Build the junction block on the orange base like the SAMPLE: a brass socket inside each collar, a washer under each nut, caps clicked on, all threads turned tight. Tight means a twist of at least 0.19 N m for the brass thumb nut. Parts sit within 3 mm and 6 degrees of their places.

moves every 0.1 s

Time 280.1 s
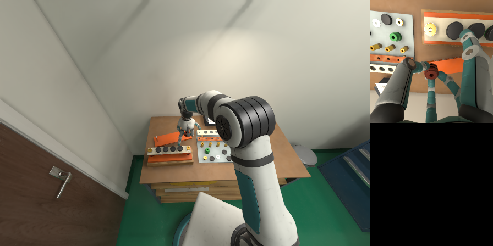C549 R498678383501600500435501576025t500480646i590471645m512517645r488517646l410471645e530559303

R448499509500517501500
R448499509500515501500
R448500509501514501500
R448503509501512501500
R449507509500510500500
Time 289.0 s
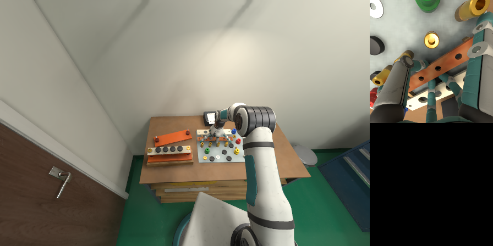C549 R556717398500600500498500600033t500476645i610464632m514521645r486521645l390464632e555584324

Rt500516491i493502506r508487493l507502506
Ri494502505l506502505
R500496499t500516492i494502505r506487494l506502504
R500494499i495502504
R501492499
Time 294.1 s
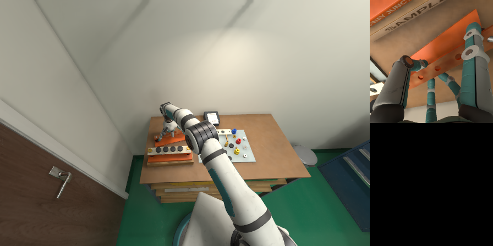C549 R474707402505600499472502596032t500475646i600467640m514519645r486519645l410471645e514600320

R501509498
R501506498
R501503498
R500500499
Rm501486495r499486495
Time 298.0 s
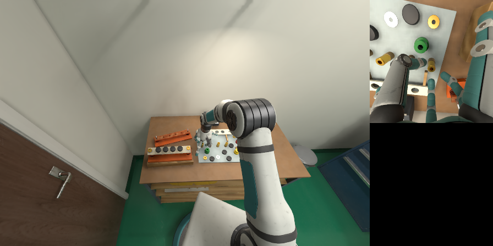C549 R531706383500600500428500569043t500470646i612464629m518524646r482524646l388464629e542568314

hold
R500504499t500501500m499499500r501499500
R500510499t500505500m497496500r503496500
R500511499t500508500m495493500r505493500
R501508499t500510500m494491500r506492500
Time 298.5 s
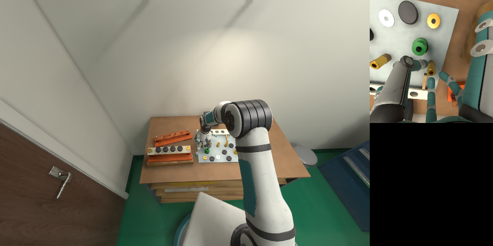C549 R531710383500600500428500569032t500476647i612464629m514520647r486520647l388464629e542571316

R501504498500500500500t500511500m493491500r507491500
Rt500502499m499498499r501498499
Rt500506497i498501502m496495497r504495497l502501502
Rt500502500i501500500m498498500r502498500l500499500
Rm498498501r502497501l499500500
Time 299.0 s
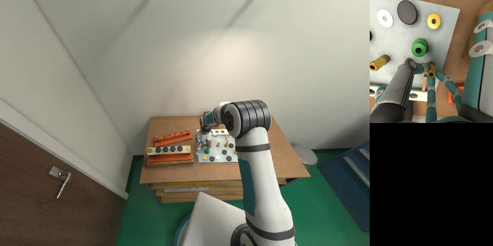C549 R531711383500600500428500569017t500484646i613464629m510514646r490514647l388463630e542571316

Rt500500499m500499499r500499499
R500499499t500505496i497501502m497496496r503495496l504501504
R500498499t500510493i495501504m495492493r505492493l507502506
R501492499i493502506m495493495r505493495l508502507
R501485499t500510495i495501504l507502505
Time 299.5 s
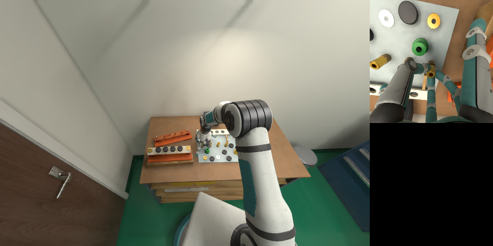C549 R531710383500600500428500569015t500484645i605466636m509512644r491513645l393465634e542571316

R501475499i496501503m496494497r505493496l506502505
R500465499l506502504
R500461499i497501502l506502504
R498460500500501500500
R492460503500503500500m495493496l504501502
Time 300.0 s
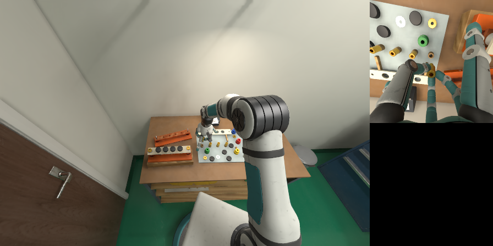C549 R530690383500600500429500570015t500485645i600467640m509513645r491513645l402468641e543561308

R485461508500505500500i498501501l504501502
R475467514499509500500i497501502l504501502
R467475519499512500500i497501502m496493496l504502502
R461487523500516500500i497501502r504492496l504502502
R457498525501518500500
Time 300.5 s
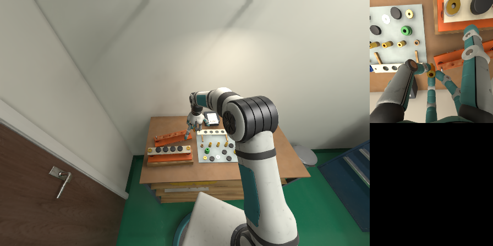C549 R515678392500600500443500582015t500485645i597469642m509512645r491513645l408470644e537562308

R456509525500518500500l503501501
R458518524500517500500
R465526520501514501500
R473530516501510501500
R483529510501506501500
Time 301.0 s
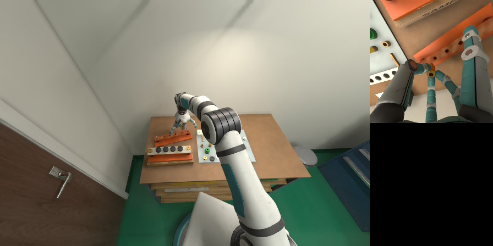C549 R494691405500600499470501595015t500485645i596469643m509512645r491513646l411471645e526582318

R490526505501504500500
R496518501
R500511499
R501504498
R501501498r504491495
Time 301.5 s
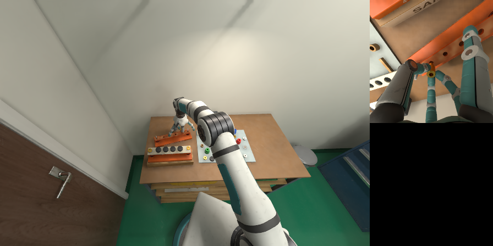C549 R492699406501600500472500596015t500485645i595469643m509512645r491513646l411471645e524589321

hold
R501499499
hold
hold
R501501498
R500504498
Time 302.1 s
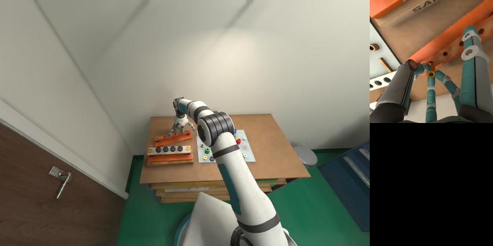C549 R492699406501600500472500596015t500485645i595469643m509512645r491513646l411471645e524589321

R500506498
R500505499
R501505499
R501506499
R501506498
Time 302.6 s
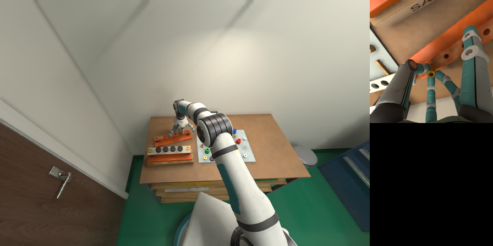C549 R492703406501600500472500596015t500485645i595469643m509512645r491513646l411471645e524592322

R501505498
R501502499
hold
hold
Rt500507496m498495497r503494496
R500498498t500503499m499498499r501498499
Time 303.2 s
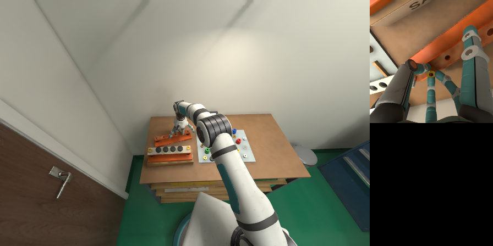C549 R492705406501600500472500596015t500485645i595469643m509512645r491513645l411471645e524593322

Rt500499500m500501500r500501500
hold
Rm501501500r499500500
R501498499t500499500r499500500
R501496499t500497500m502502500r498502500
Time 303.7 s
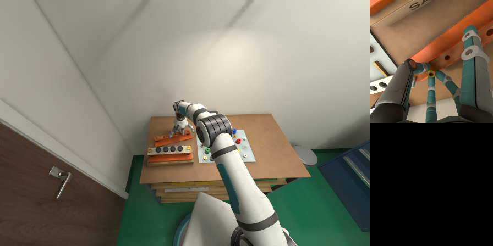C549 R492705406501600500472500596018t500483645i595469643m510514646r490514646l411471645e524593322

R501494499t500492500i506498496m504506500r496506500l492497496
R500490498t500490501i510497493m506508501r494508501l487496493
R501486498i510497493l487496492
R505481497i509497493l487496491
R510479494500501500500i508497493m502502500r499502500l489496492
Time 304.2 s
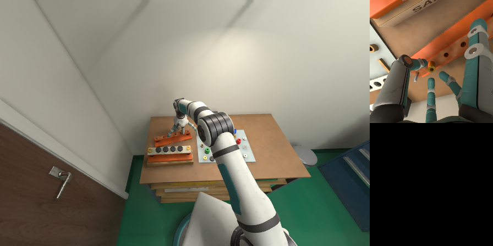C549 R493699406501600500472500596038t500472647i606466635m516522646r484522647l397467637e525589321

R519485491500502500500m501501500l492497494
R528493487500503500500i504499496l495498495
R538498483500504500500
R545498480500504500500i502500498l498499498
R548498478500505500500l498499498
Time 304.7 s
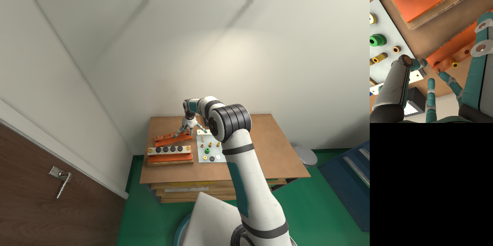C549 R507695400500600500477500597040t500472647i612464630m517523646r483523647l391464632e533575317

R548499478500507500500
R548500478500507500500l498500498
R548500478500506500500
R545505479499505500500l499500499
R541511482499504500500
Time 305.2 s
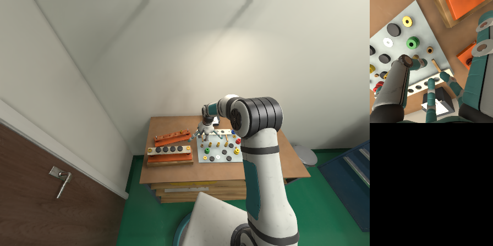C549 R535697388500600500489500599040t500472647i613464629m517523646r483523647l387464629e545565312

R532517486500503499500
R523521489
R513517493500501500500
R505510497
R502504498
